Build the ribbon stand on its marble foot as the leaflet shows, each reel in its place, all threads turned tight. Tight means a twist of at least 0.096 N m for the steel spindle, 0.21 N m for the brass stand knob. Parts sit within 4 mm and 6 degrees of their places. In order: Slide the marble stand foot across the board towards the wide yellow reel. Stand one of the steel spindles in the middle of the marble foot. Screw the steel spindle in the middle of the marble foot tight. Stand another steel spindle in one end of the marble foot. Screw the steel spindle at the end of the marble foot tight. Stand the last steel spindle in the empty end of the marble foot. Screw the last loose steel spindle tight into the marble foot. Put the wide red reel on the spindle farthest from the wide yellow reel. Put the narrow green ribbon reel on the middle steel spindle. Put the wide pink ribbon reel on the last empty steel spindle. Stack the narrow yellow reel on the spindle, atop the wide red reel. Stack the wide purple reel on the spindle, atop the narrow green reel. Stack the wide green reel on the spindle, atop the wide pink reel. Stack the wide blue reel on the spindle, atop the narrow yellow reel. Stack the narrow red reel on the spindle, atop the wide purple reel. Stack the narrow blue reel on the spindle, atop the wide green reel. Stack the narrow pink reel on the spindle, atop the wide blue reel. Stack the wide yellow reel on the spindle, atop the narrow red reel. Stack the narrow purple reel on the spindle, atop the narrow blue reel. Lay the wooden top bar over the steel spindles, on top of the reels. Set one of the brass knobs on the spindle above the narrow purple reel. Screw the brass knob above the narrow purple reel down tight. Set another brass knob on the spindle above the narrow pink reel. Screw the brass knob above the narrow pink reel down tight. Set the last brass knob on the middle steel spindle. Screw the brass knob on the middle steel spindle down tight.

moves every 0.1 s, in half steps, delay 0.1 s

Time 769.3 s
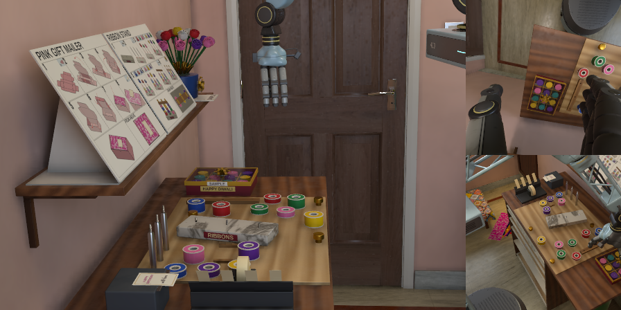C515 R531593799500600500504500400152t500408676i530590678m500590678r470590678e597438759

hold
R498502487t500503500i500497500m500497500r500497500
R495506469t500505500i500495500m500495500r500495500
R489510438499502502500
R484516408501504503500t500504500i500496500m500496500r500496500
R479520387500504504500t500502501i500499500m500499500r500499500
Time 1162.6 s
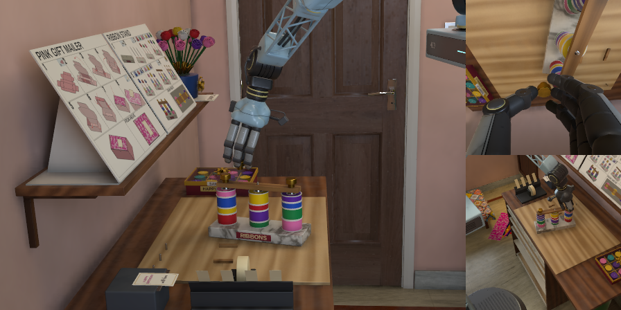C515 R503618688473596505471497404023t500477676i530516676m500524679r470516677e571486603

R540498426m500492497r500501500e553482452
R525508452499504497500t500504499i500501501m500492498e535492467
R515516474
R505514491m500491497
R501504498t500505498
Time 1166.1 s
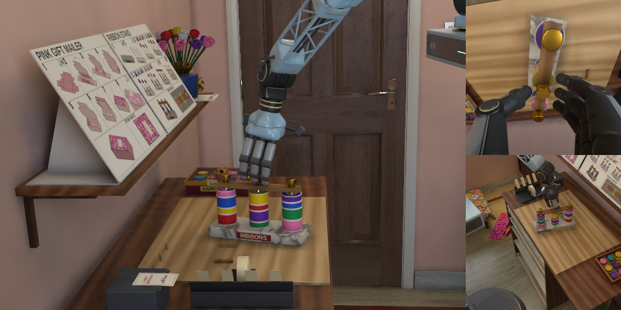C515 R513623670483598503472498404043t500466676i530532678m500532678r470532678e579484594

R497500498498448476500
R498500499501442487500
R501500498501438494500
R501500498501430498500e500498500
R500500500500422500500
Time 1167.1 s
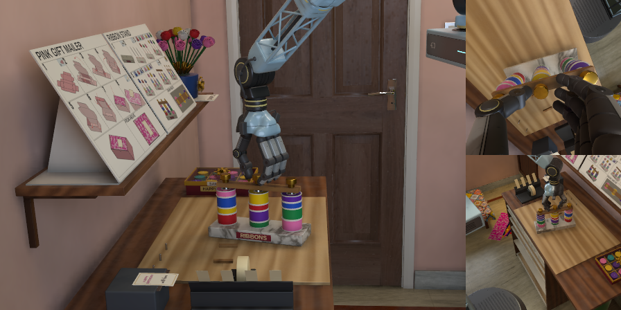C515 R513624670501600500580500440043t500466676i530532678m500532678r470532678e573484601

R500500500500416500500
R502500501500418500500
R500500500500418500500
R501500503500416500500
R499498502500416500500e495494509
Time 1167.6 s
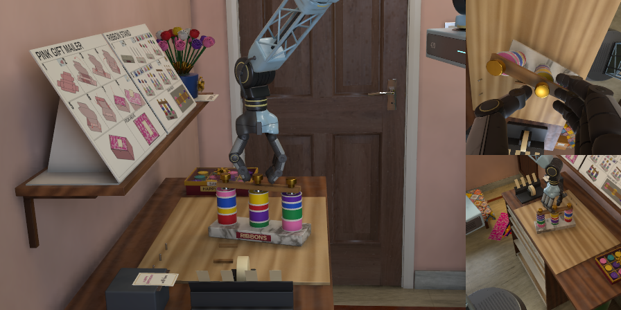C515 R513624670500600500599500513043t500466676i530532678m500532678r470532678e572481603

R500498500500416500500
R500500500500416500500
R500500500500418500500
R501500503500418500500e483458541
R502500501500416500500e471420583
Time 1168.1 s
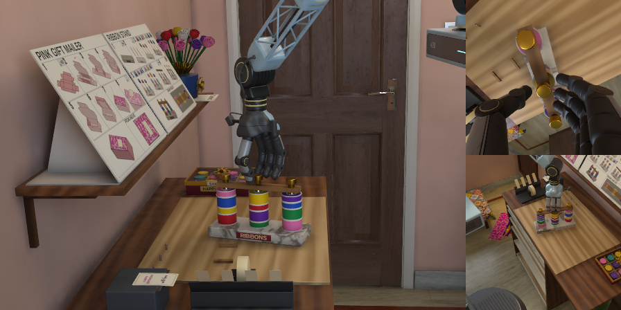C515 R512624670500600500562500579043t500466676i530532678m500532678r470532678e571478605

R499498502500414500500e469418595
R497496501500416500500
R499498497500426500500
R500500496500440500500
R500500500498464499500
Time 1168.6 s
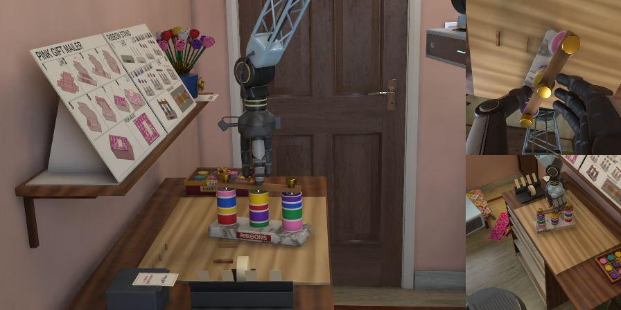C515 R512624670500600501491499600043t500466676i530532678m500532678r470532678e565463622

hold
hold
hold
Rt500502500i500498500m500499500r500499500
Rt500505500i500495500m500496500r500496500
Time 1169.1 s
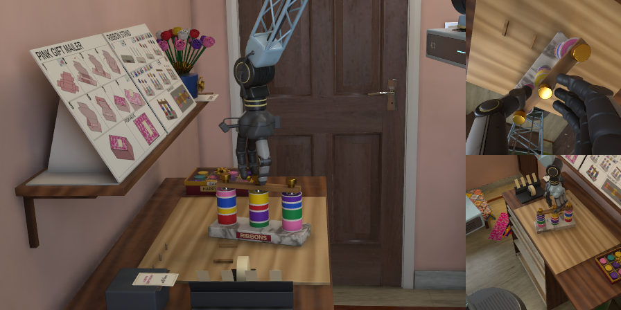C515 R512624670500600500475500597043t500466676i530532678m500532678r470532678e565462624

Rt500509500i500492500m500492500r500492500
Rt500511500i500490500m500490500r500490500
Rt500505500i500495500m500496500r500496500
Rt500505500i500495500m500501500r500496500
Rt500502499i500499499m500498499r500501500
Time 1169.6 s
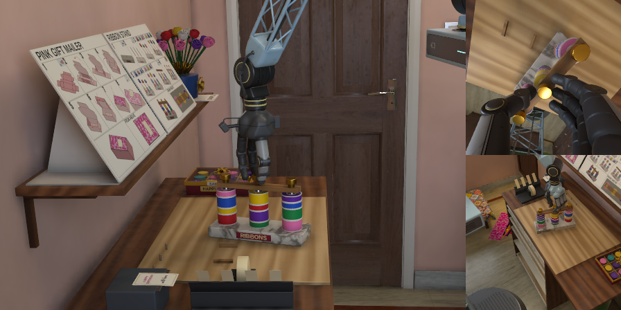C515 R512624670500600500475500597027t500475676i530522678m500526678r470523678e565462624

Rt500506498i500497499m500495499r500498500
Rt500511495i500495498m500492498r500495498
Rt500513495i500494498m500490498r500493498
R500498500500502500500t500511496
R499498502500520500500t500511496m500489497
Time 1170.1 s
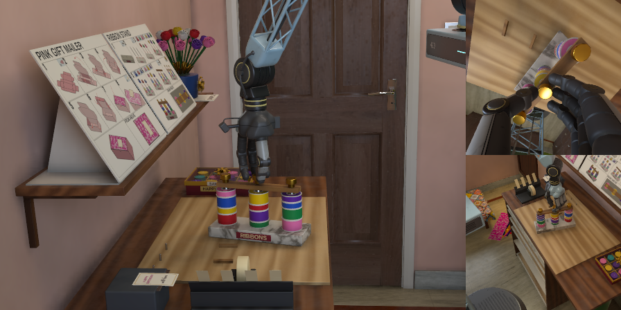C515 R512624670501600500475500597024t500479674i530517676m500527678r470518676e565462624

R499500502500542500500t500510497m500488497
R498500503500564500500t500509497i500499500e508526466
R496500502500580500500t500508497m500489497
R497500501500586500500t500508497i500500501m500490497
R498500503500586500500t500507498i500501501m500491498r500501501
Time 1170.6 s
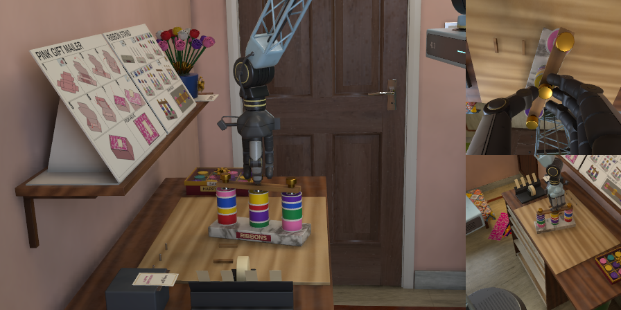C515 R512624670500600500518500598023t500480675i530514676m500526678r470516676e566466618

R498500503500588500500e509524473
R498500503500588500500t500506498i500501500
R498500503500586500500t500506498i500502500m500492498r500501500
R500500504500586500500t500505498r500501500
R500500504500586500500
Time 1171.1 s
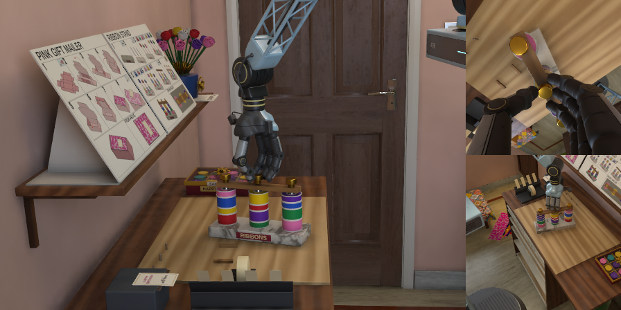C515 R511624670500600500583500555024t500479675i530516676m500526679r470517677e568472612

R501500503500584500500r500501500
R501500503500584500500e506522481
R500500504500584500500t500506498
R501500503500584500500t500507498i500499500r500499500
R501500503500582500500
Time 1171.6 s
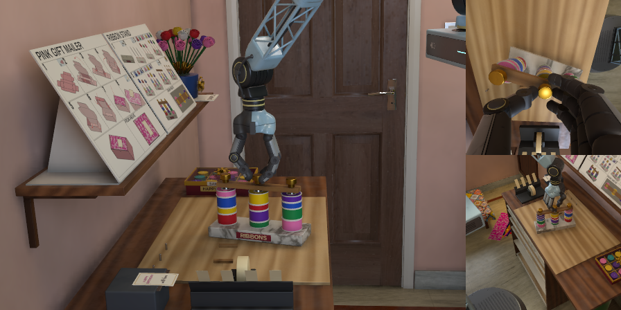C515 R511624671500600500598500480024t500479675i530517677m500526679r470518677e570477608

R502500504500582500500
R503500502500584500500
R503500502501584498500e506518485
R503500502501584498500t500505498
R502500501500584500500i500501500r500501500
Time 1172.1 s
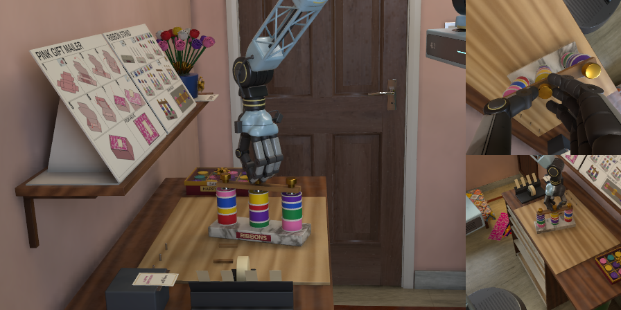C515 R511624671500600500557500418024t500479675i530516677m500526679r470517677e571480605

R503500502500584500500
R503500502500582500500
R503500499500582500500e503516490
R503500499500584500500
R503500499500584500500t500506498i500499500m500491498r500499500
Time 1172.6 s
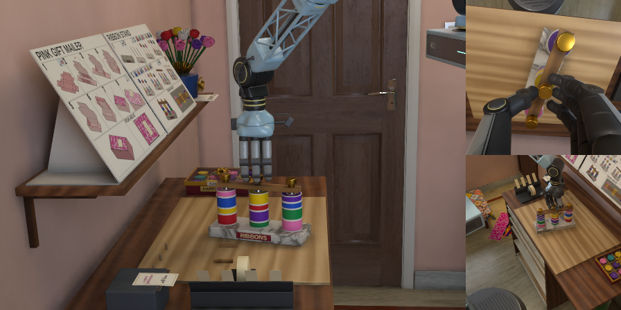C515 R512624672500600500483500401024t500479675i530517677m500526679r470518677e572483603

R503500499500584500500
R503500499500584500500
R501500498500584500500e505510491
R501500498500584500500
R501500498500582500500
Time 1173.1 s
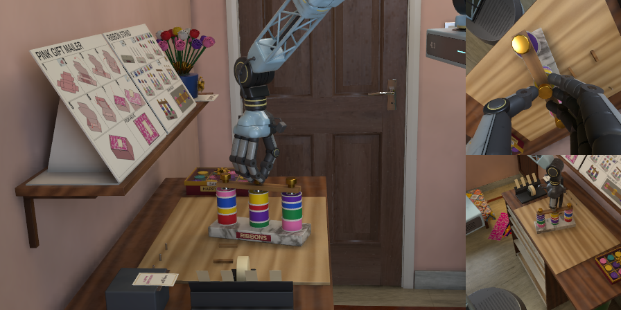C515 R512624671501600500419500441024t500479675i530516677m500526679r470517677e573485601

R501502498500582500500t500505498r500501500
R501500498500584500500t500505499i500501501m500492498e505510491
R501500498500584500500
R499502497500584500500
R499500497500578500500
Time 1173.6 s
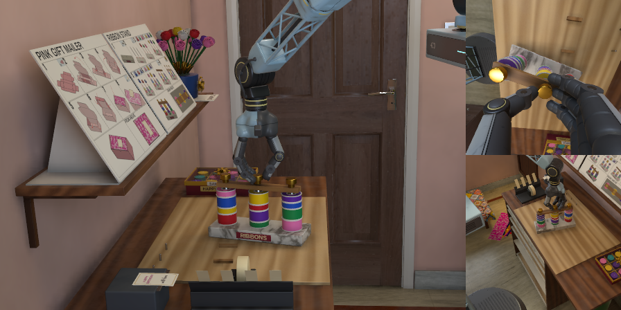C515 R513624671500600500401500514024t500479676i530517677m500526679r470518677e574487599

R498500499500566500500t500504499m500493498
R498502499500548500500
R500502500500524500500t500503499
Ri500501500r500501501
hold
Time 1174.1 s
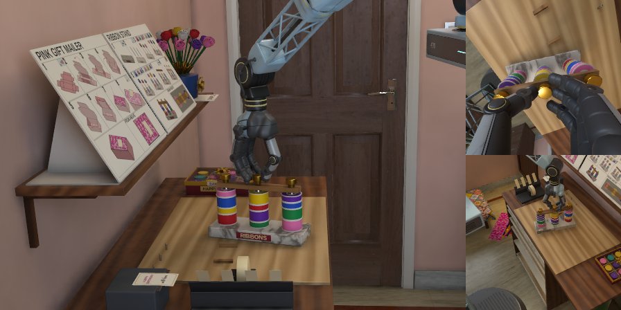C515 R513624671501600500421500561024t500478676i530517677m500526679r470518677e574488599

hold
R500500500t500502500m500496499e502506497
R500498500t500501500i500499500m500499500r500499499
R500498500500496500500t500499500i500499500m500501500r500500499
R500500500500492500500i500501500r500501500
R499500502500480500500t500499500i500502500m500501500r500502500
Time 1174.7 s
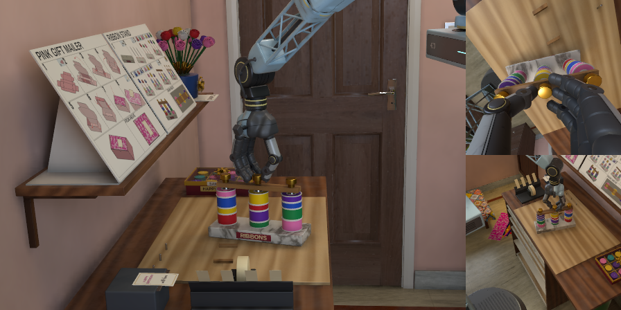C515 R513623670501600500420500560026t500478676i530517677m500527679r470519677e575488598

R500500500500464500500t500498500i500503500m500501500r500502500
R502500501500444500500t500495500i500505500m500504500r500505500
R501500503500426500500t500491499i500510500m500507499r500509500e498496503
R500500504500418500500t500490499i500511500m500507499r500510500
R500500504500418500500t500493500m500504500r500508501
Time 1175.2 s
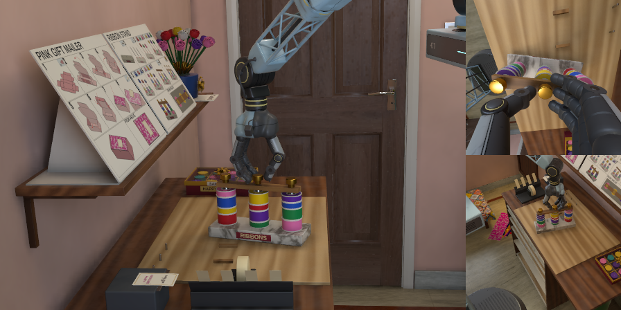C515 R513624671501600500403501524035t500473676i530523678m500531679r470524677e574487599

R501500503500418500500m500501500e491482516
R501500503500416500500m500498500e483448538
R499500502500416500500
R498498503500418500500m500498500e489464528
R500500500500418500500
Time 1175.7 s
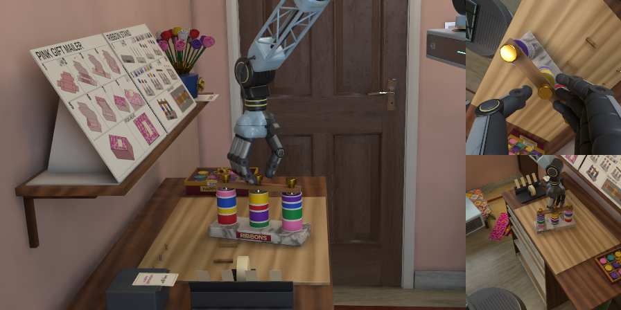C515 R512624671500600500413500450044t500466676i530531678m500534678r470532678e571479605

R498500499500416500500
R497500501500416500500m500499500
R496500502500416500500
R499500502500414500500
R499500502500414500500
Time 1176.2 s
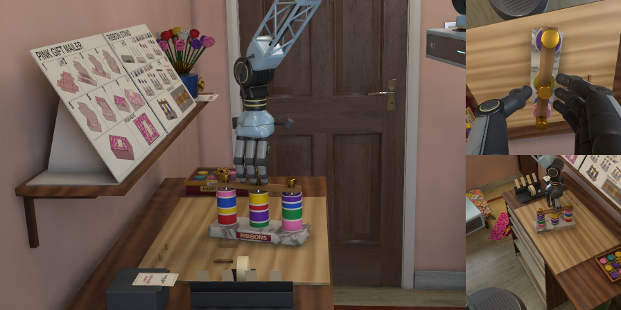C515 R512624671500600500473500404043t500466676i530531678m500532678r470532678e569474610

R497498501500414500500
R498500499500414500500
R498500499500414500500e495490513
R498500499500414500500
R498498499500414500500
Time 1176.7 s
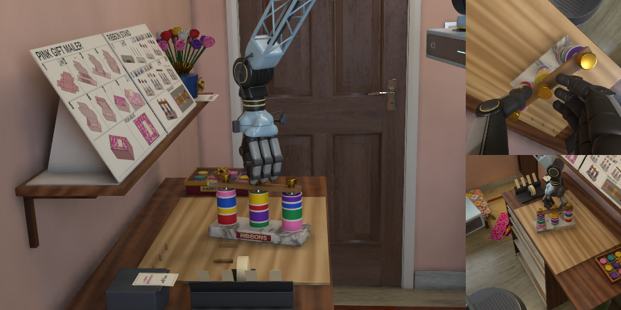C515 R511624671500600500550500414043t500466676i530531678m500532678r470532678e567470615

R498498499500414500500
R501500498500412500500
R499500497500412500500
R499500497500410500500
R500500500500410500500
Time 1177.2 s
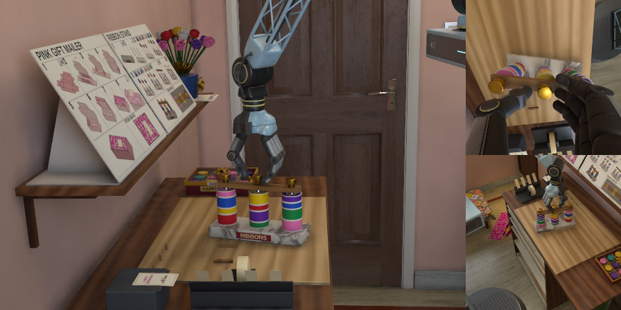C515 R511624671500600500597500476043t500466676i530531678m500532678r470532678e565465621

R501500498500410500500
R501498498500410500500
R501498498500408500500
R503498499500406500500
R503500499500404500500
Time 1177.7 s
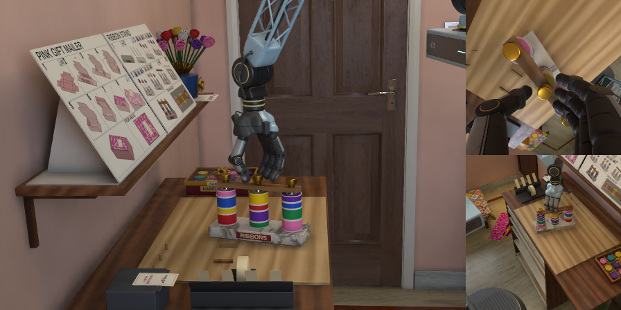C515 R511624670500600500582499557043t500466676i530531678m500532678r470532678e563459630

R503500499500402500500e488476558
R503500499500400500500
R502500501498404499500
R503498499498422499500
R501498498500444500500
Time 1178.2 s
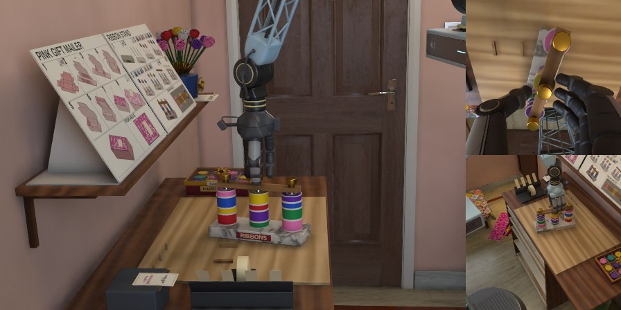C515 R512624670500600500506499600043t500466676i530531678m500532678r470532678e560453643

R503500499500472500500
hold
R500500500
hold
Rt500503500i500499501m500497500r500498500
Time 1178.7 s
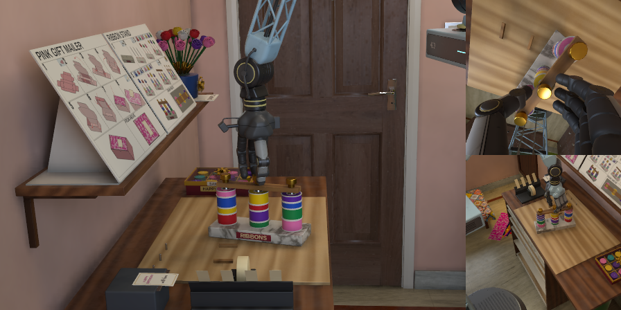C515 R512624670500600500481500598042t500466676i530531678m500532678r470532678e560451647

Rt500506500i500495501m500493500r500494500
Rt500509500i500492500m500491500r500491500
Rt500505500i500489500m500494500r500490500
Rt500505500i500494500m500499500r500495500
Rt500502500i500499500m500498499r500499500
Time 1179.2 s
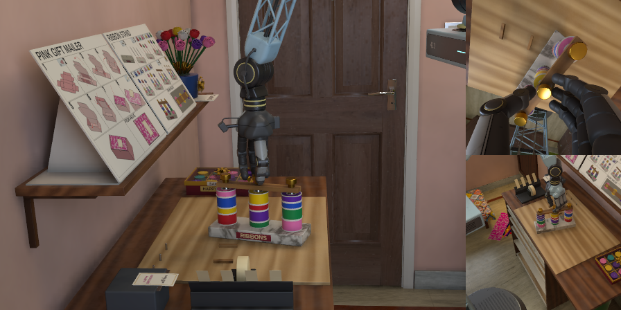C515 R512624670500600500481500598029t500473676i530523678m500526679r470522678e560451647

Rt500506498i500499499m500495498r500499499
Rt500511496i500496498m500492498r500496498
Rt500515494i500493497m500489497r500493497
Rt500513495r500494498
R500498500500506500500i500496499m500487497r500495499
R499498502500526500500
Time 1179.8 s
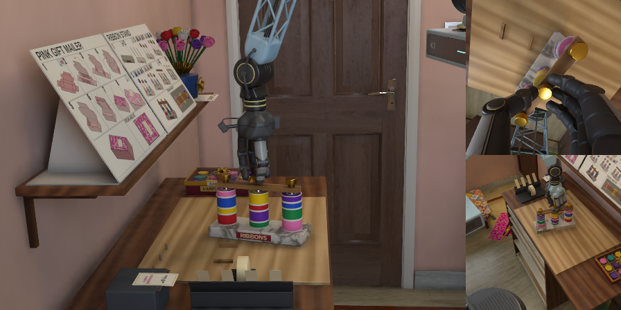C515 R512624670500600500481500598024t500479674i530516676m500526678r470516676e560452647

R499500502500550500500t500511496
R499500502500576500500
R499500502500594500500t500510497r500501501
R498500503500600500500t500509498i500501501
R498500503500598500500t500508498m500488497
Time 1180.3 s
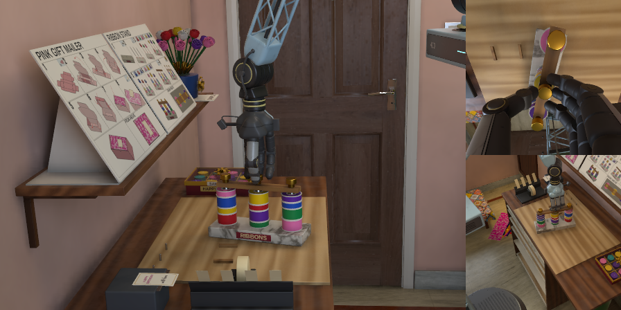C515 R512624670501600500533499594023t500479675i530514675m500526679r470514675e561455638

R498500503500596500500t500507497m500489497r500501500
R499500502499594502500t500506498i500501501m500491498r500502501
R499502502500592500500t500505498i500502500
R500500504500592500500
R501500503500590500500t500504499i500502500m500491498r500502500
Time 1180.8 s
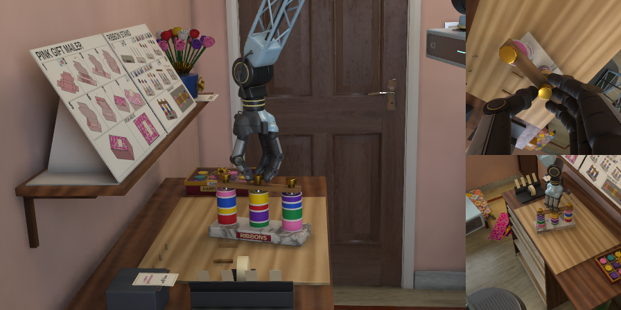C515 R511624671501600500594500534024t500478675i530516677m500526679r470516677e564461627

R501502503500588500500e510530458
R501500503500588500500m500491497r500501500
R501502503502588501500t500505498
R501502503500588500500t500506498i500499500m500490497r500499500
R501500503500586500500
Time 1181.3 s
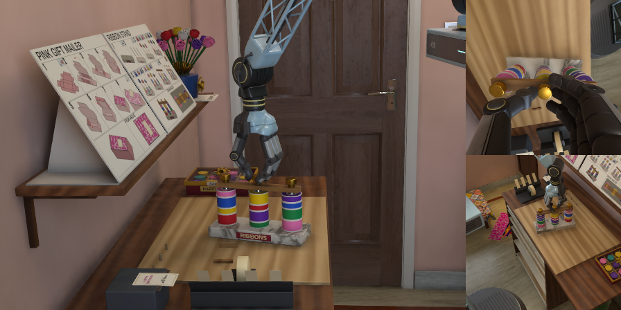C515 R511624671500600500589500454024t500478675i530518677m500525679r470517677e566468617

R501500503500586500500t500506498m500489497
R502500501500586500500
R502500501500586500500
R502500501500586500500m500490497
R502500501500586500500e508522477
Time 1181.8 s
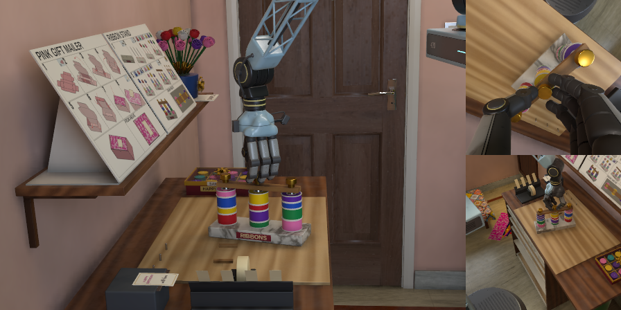C515 R512624671500600500529500404024t500478675i530517677m500525679r470517677e568473612

R502500501500586500500t500505498
R502500501500586500500
R503500499500584500500
R503500499500584500500
R501500498500582500500
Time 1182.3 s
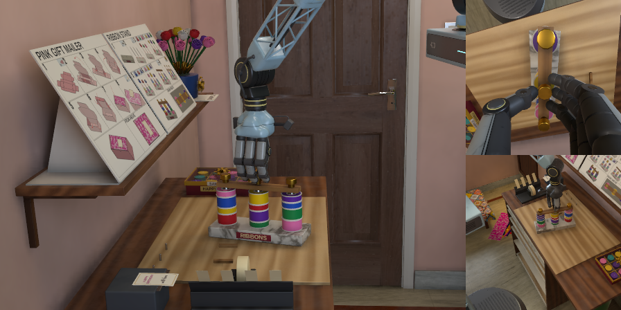C515 R512624671500600500452500412024t500478675i530517677m500525679r470517677e570477607

R501500498500582500500
R501500498500582500500
R501500498500584500500e504520489
R501500498500584500500t500506498
R501500498500582500500
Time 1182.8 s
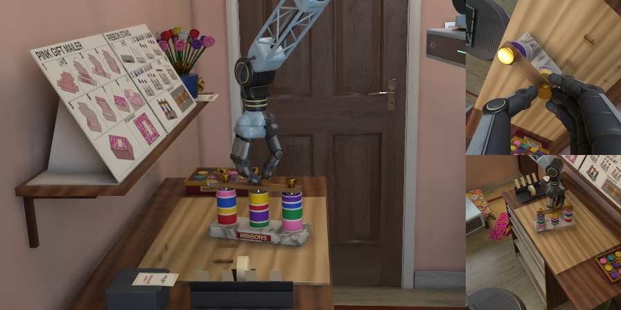C515 R512624671500600500405500470024t500478675i530517677m500525679r470517677e572480604

R500500500498582499500
R500500500498582499500e504516489
R500500500500578500500e510528478
R499500497500566500500
R501500498500548500500
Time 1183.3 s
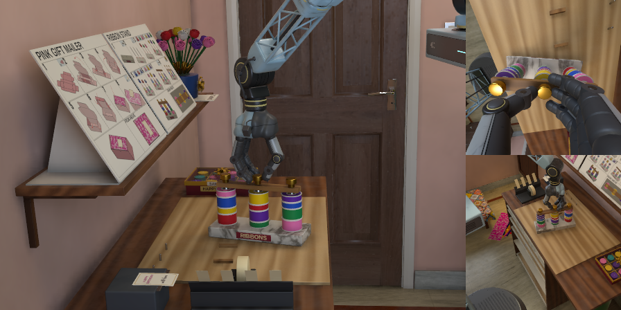C515 R512624671500600500409500542024t500478675i530517677m500525679r470517677e573485601

R500500500500524500500
hold
hold
hold
Rt500503499m500494499
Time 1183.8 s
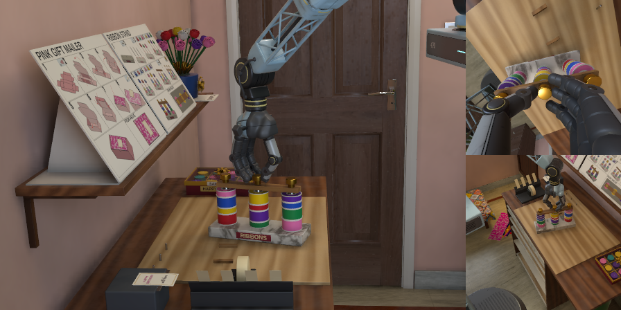C515 R512624670500600500421500561024t500478675i530517677m500525679r470517677e574486600

R500498500t500501500m500499500
R500498500500498500500t500499500i500501500m500501500r500501500
R502498501500492500500
R502500501500480500500t500499500i500502500m500501500r500502500
R501500503500464500500t500499500i500502500r500502500
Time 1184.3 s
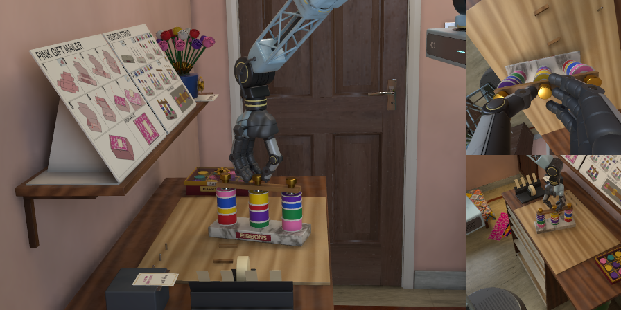C515 R512624670500600500418500558027t500477676i530518677m500527679r470517677e574485600

R501500503500442500500t500495500i500505500m500504499r500505500e487456531
R501498503500426500500t500491500i500510501m500507499r500511501e481440545
R498496503500418500500t500491500i500511501m500507499r500512501
R501500503500414500500i500509501m500503500
R500502500500414500500t500496500m500499500
